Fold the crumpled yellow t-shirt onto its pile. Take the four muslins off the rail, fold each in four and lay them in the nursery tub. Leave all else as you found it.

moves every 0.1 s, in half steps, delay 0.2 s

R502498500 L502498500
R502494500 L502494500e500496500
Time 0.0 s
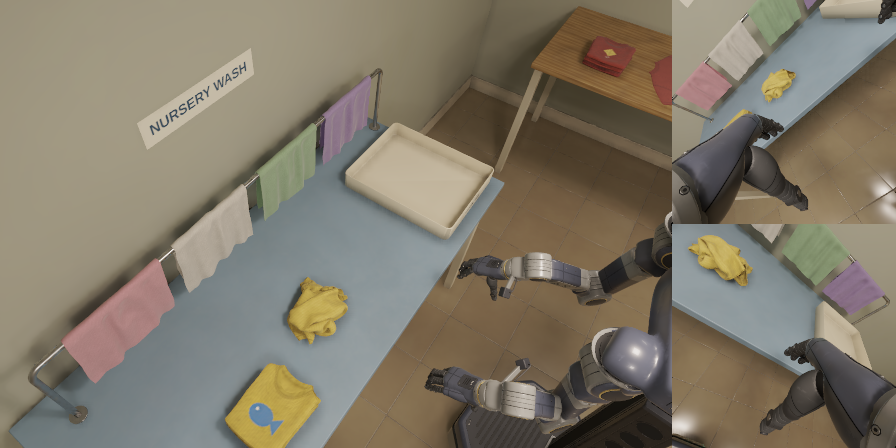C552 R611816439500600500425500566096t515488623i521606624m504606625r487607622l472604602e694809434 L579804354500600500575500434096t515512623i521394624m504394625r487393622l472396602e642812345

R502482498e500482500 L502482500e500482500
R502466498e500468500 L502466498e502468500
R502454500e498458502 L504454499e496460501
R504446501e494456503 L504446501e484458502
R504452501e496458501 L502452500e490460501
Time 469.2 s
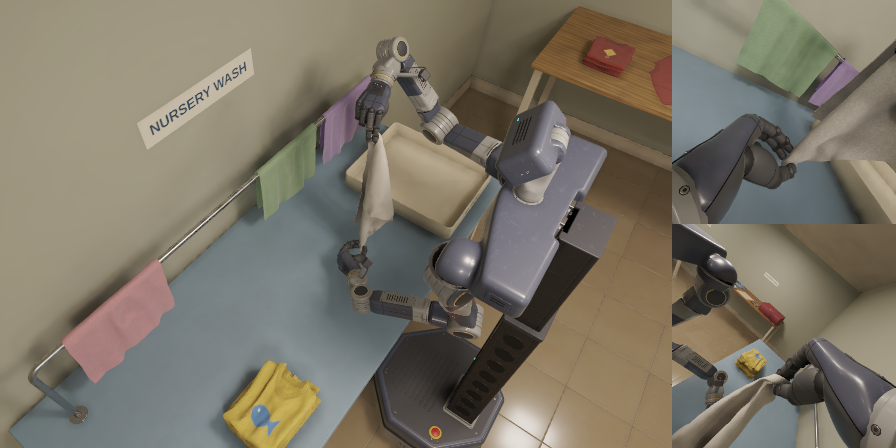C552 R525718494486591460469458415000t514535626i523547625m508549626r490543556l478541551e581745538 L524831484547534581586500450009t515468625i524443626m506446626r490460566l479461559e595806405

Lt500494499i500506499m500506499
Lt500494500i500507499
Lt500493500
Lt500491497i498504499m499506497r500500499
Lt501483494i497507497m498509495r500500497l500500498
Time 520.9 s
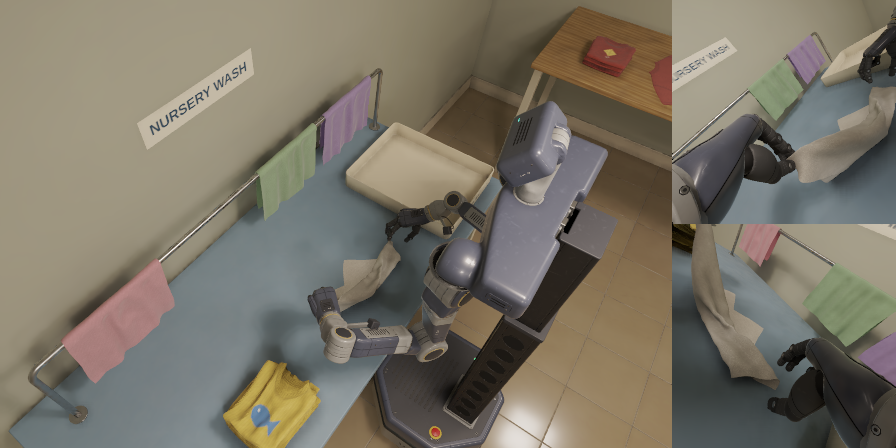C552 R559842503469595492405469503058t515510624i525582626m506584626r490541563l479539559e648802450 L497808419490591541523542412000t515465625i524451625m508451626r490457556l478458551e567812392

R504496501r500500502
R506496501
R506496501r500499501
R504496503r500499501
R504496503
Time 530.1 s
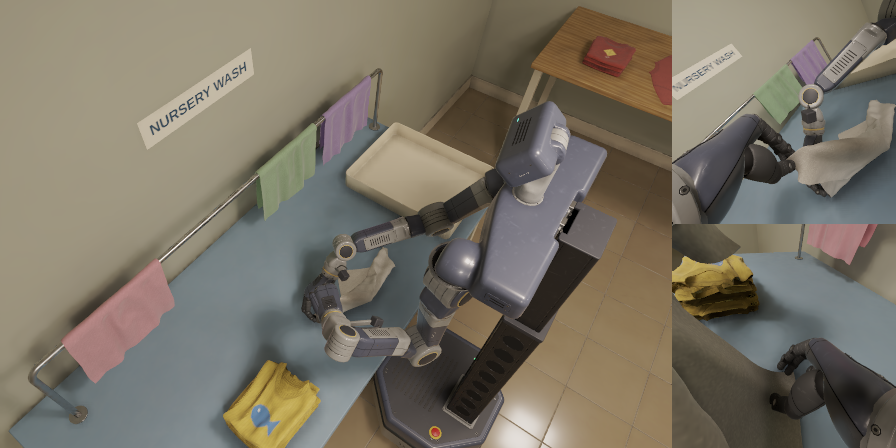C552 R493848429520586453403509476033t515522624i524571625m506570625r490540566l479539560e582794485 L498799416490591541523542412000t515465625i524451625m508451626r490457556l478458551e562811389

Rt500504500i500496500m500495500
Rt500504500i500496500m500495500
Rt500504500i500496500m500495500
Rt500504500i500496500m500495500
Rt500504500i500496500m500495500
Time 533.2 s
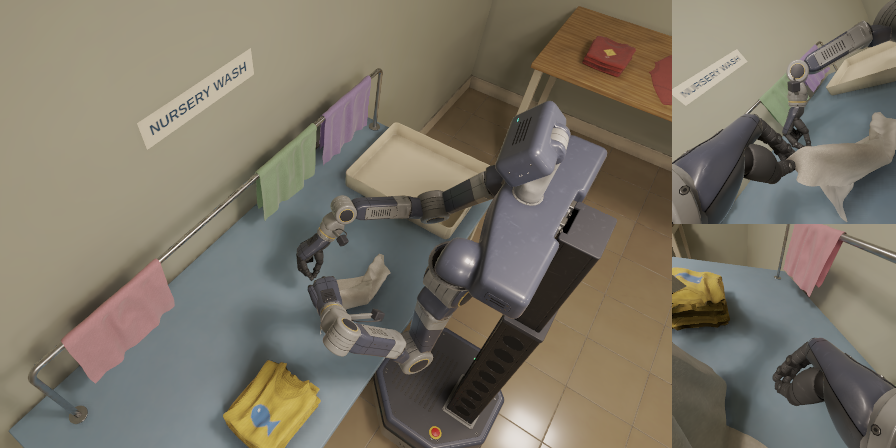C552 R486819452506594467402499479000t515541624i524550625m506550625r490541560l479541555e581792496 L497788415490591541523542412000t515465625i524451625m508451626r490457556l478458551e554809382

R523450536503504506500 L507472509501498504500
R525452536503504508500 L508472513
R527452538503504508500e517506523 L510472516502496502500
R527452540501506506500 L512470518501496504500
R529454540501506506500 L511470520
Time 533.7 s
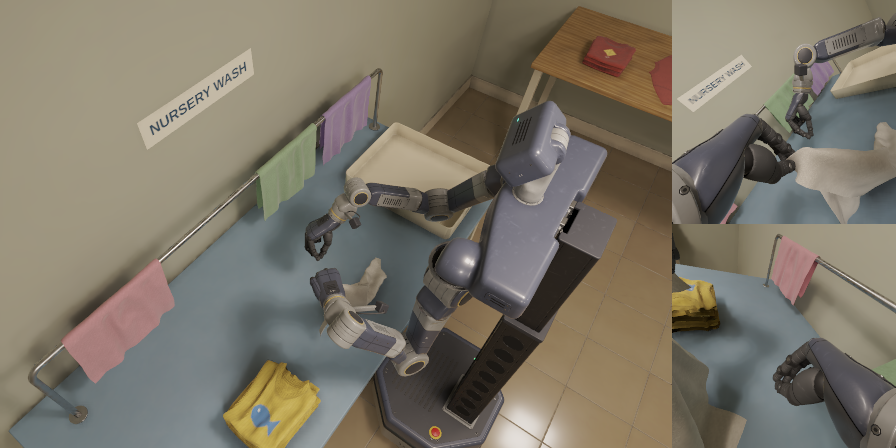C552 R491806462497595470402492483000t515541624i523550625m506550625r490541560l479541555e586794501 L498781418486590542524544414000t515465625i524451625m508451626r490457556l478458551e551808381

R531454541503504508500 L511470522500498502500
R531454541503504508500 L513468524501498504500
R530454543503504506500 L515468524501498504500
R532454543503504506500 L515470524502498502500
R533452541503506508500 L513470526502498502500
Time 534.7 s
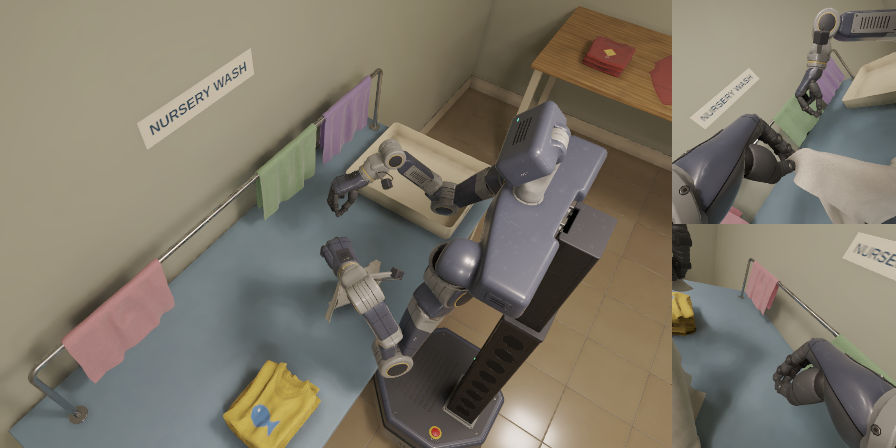C552 R506781485480595476403478492000t515541624i523550625m506550625r490541560l479541555e593796509 L504764431479588542526547415000t515465625i524451625m508451626r490457556l478458551e539803378

R532454533501506508500 L513470526501498504500
R534454531501506508500 L513470526
R534454529501508510500 L511472526502498502500
R537454527501508510500 L511472526501498504500
R541454526501508510500 L510470528501498504500
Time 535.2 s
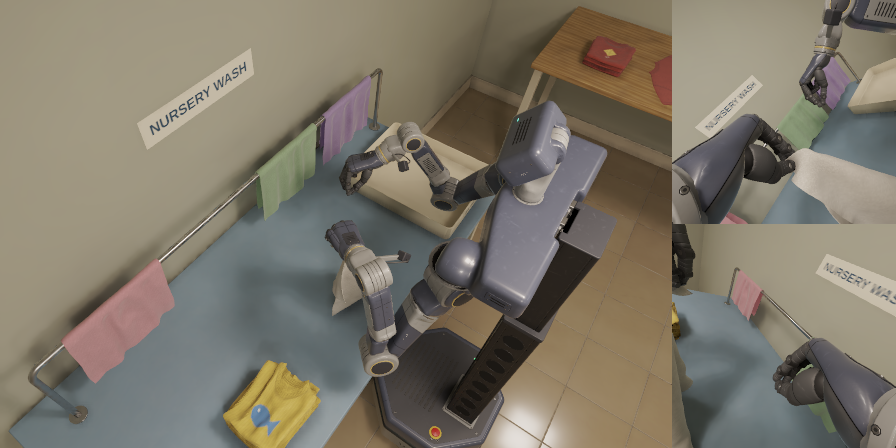C552 R514768494470593479405469498000t515541624i523550625m506550625r490541560l479541555e595795513 L506756438475587542526548416000t515465625i524451625m508451626r490457556l478458551e529798377

R543454522501508510500 L510470530501498504500
R546454520501508508500 L510472530501498504500
R548454519501508508500 L512472530501500504500e461468505
R548454519501508510500 L512470530503500505500
R548454517503506510500 L510470532503498505500
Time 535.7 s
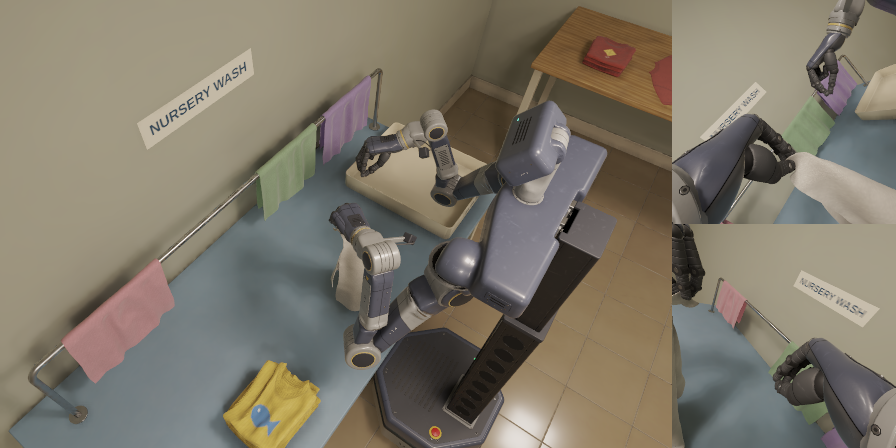C552 R526755501460590482409460506000t515541624i523550625m506550625r490541560l479541555e595792517 L508749447471586542525550417000t515465625i524451625m508451626r490457556l478458551e518789378

R550454515501508510500e502480529 L509472534501498504500
R553454513501508510500 L509472534501498504500
R553454513501508510500e505474537 L509472534501498504500
R553454513501508510500e517466551 L509472534501498504500
R539468509e520472543 L509478523
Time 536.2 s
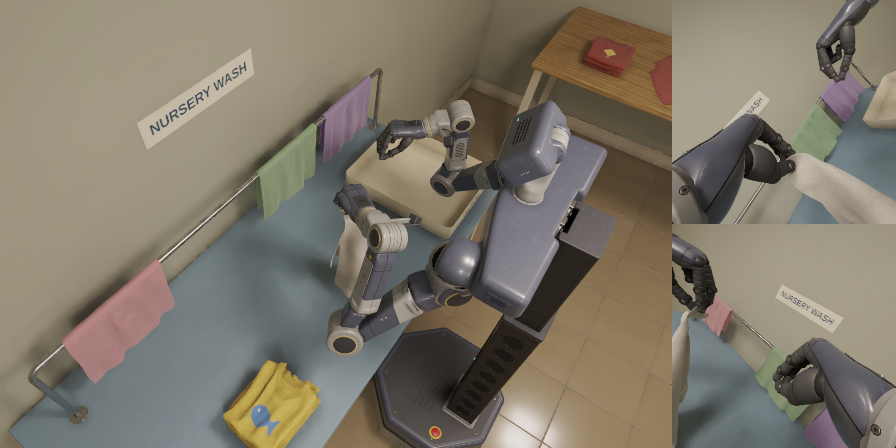C552 R539742505449585487414450512000t515541624i523550625m506550625r490541560l479541555e596787525 L510741456467584543525552418000t515465625i524451625m508451626r490457556l478458551e507778384

R518488502500502502500e511488520
Re504498503 L502498500
hold
R500498498
hold
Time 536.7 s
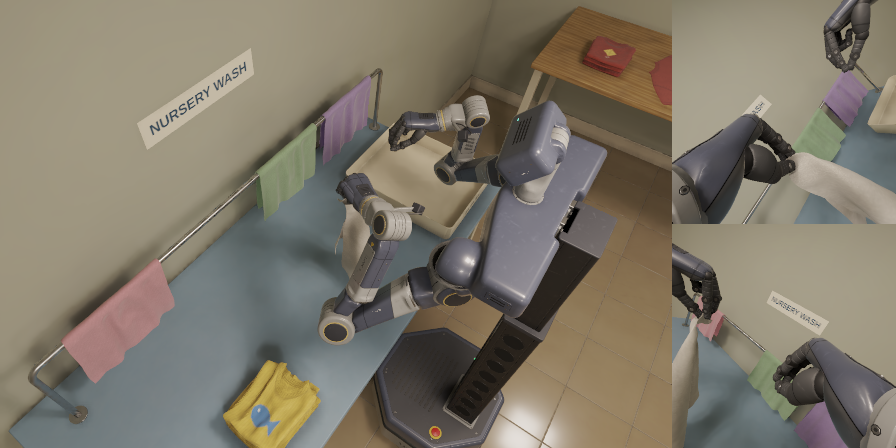C552 R544738507446583488416448514000t515541624i523550625m506550625r490541560l479541555e598783531 L510738459466584543525552418000t515465625i524451625m508451626r490457556l478458551e504774387

hold
hold
L503500496
hold
hold
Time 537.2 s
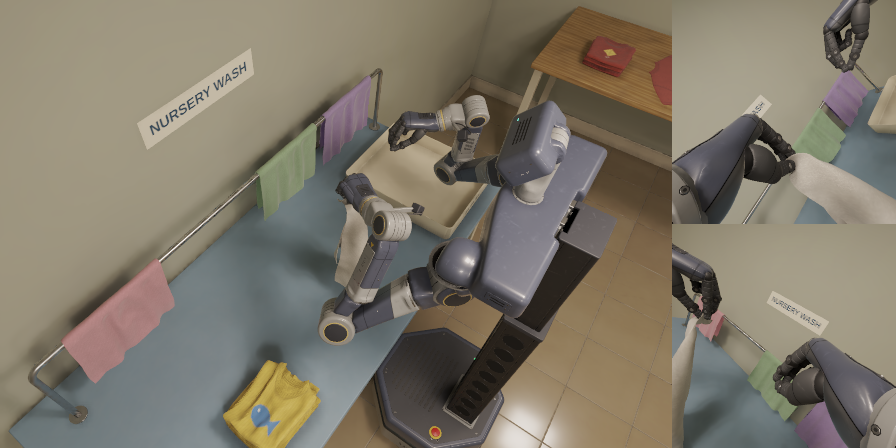C552 R543738507446583488416448514000t515541624i523550625m506550625r490541560l479541555e598783531 L510738459466583543525552418000t515465625i524451625m508451626r490457556l478458551e504775387

hold
hold
hold
hold
hold
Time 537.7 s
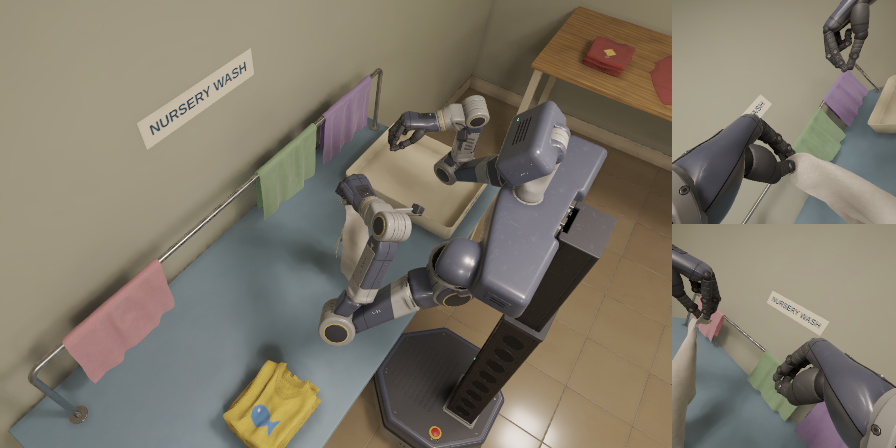C552 R543738507446583488416448514000t515541624i523550625m506550625r490541560l479541555e598783531 L510738459466583543525552418000t515465625i524451625m508451626r490457556l478458551e505775387

hold
hold
hold
hold
hold
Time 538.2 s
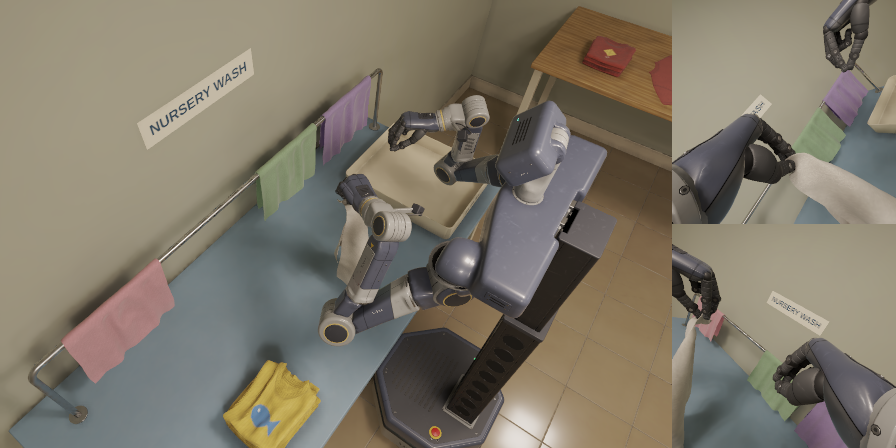C552 R543738507446583488416448514000t515541624i523550625m506550625r490541560l479541555e598783531 L510738459466583543525552418000t515465625i524451625m508451626r490457556l478458551e505775387

hold
hold
hold
hold
hold
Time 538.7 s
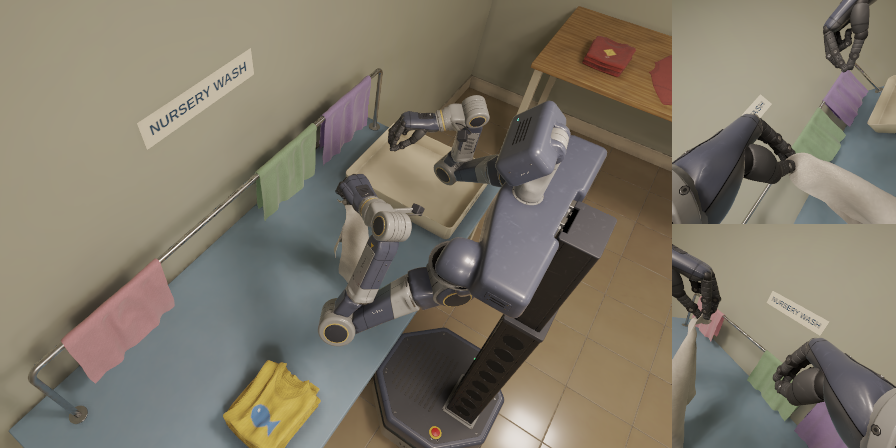C552 R543738507446583488416448514000t515541624i523550625m506550625r490541560l479541555e598783531 L510738459466583543525552418000t515465625i524451625m508451626r490457556l478458551e505775387

hold
hold
hold
hold
hold
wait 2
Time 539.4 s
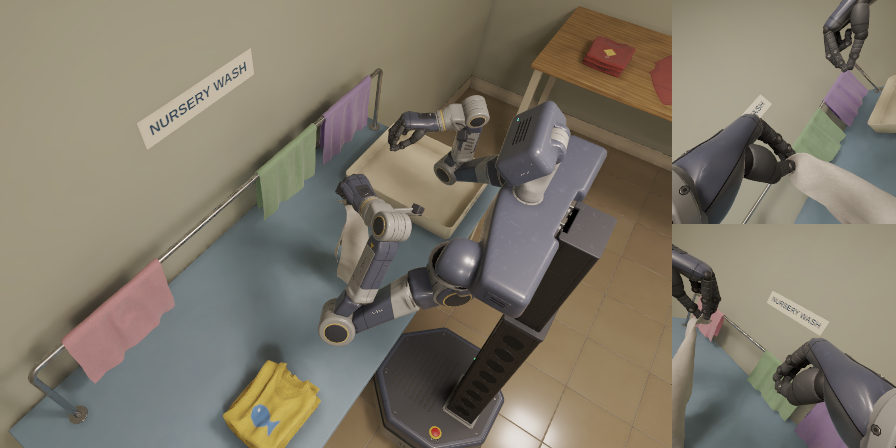C552 R543738507446583488416448514000t515541624i523550625m506550625r490541560l479541555e598783531 L510738459466583543525552418000t515465625i524451625m508451626r490457556l478458551e505775387

hold
hold
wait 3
R502496498 L502496498
R502486498e500488498 L502486498e500488500
R502474498e502476498 L502472500e502474500
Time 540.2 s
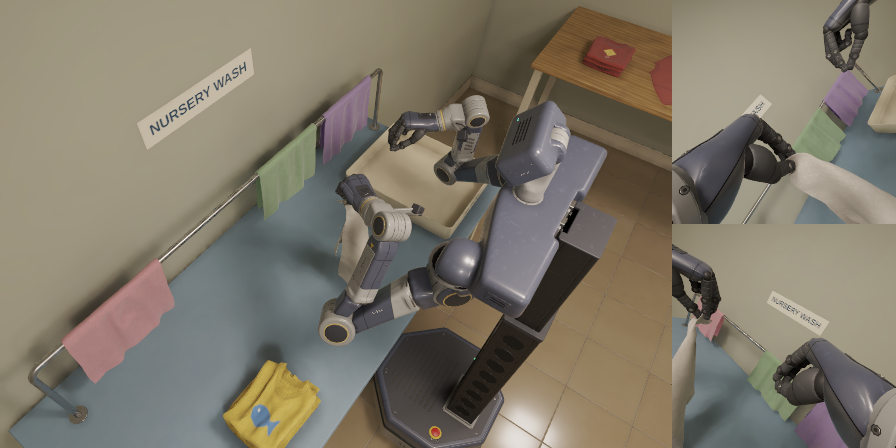C552 R543738507446583488416448514000t515541624i523550625m506550625r490541560l479541555e598783531 L510738459466583543525552418000t515465625i524451625m508451626r490457556l478458551e504774387

R504462499e502464498 L504460499e500462500
R504452499e495452503 L504452499e496452501
R502448498e493448505 L502448498e494448503
R502454500e498456502 L502454498e498456502
R502460500e500462498 L502460500e502462500
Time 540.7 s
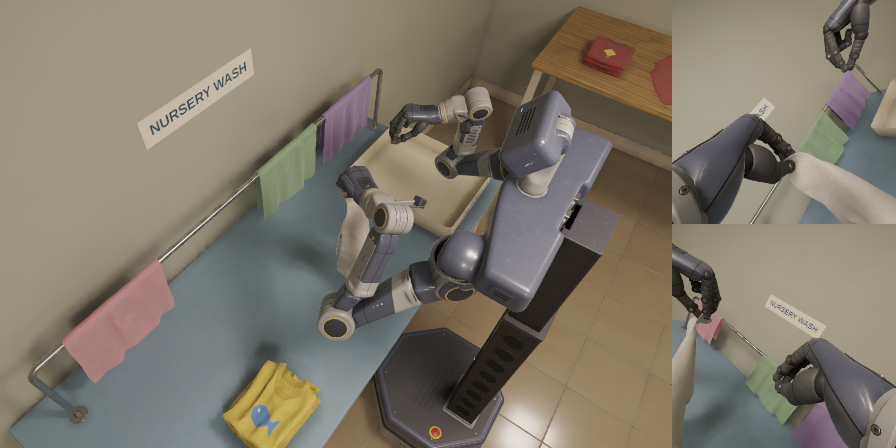C552 R544728507446583488416448514000t515541624i523550625m506550625r490541560l479541555e597771532 L510729459466584543525552418000t515465625i524451625m508451626r490457556l478458551e503763387

R502460498e502464498 L504460501e502464500
R502458498e500460500 L504456499e500460500
R504458499e500462500 L502458498e502462500
R504460499e500462498 L502460498e502464500
R502460498e502462498 L502460498e502462500
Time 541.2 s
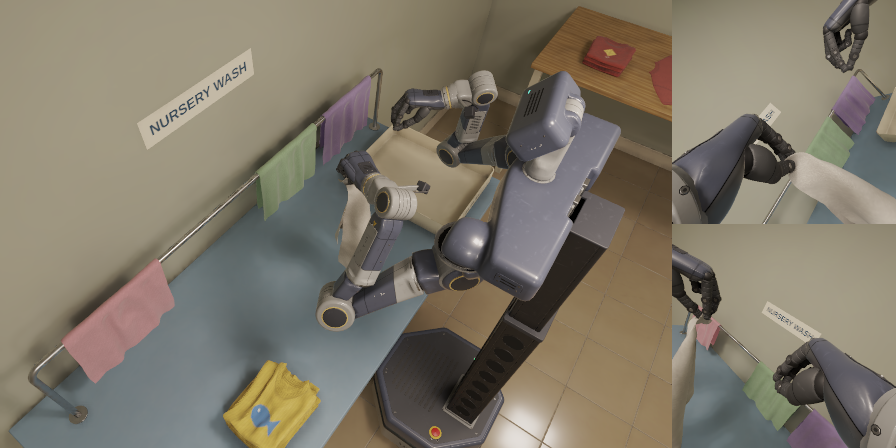C552 R543717507446584488416448514000t515541624i523550625m506550625r490541560l479541555e597760532 L510717459466583543525552419000t515465625i524451625m508451626r490457556l478458551e503751387

R502460498e502462498 L502460498e502464500
R502464500e505468497 L502464498e506468499
R502474500e509480491 L504474499e510480497
hold
hold
